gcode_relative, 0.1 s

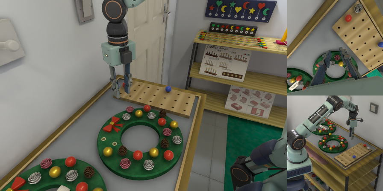R 582 245 106, 0 0 -100, -16 -99 0, 35. Base. Camera 173 592 471, 53 -61 -59, -75 -66 1

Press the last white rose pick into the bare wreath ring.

G91 G1 X13.4 Y-18.8 Z0.1 A-0.2 B0.0 C-1.8 S34.7
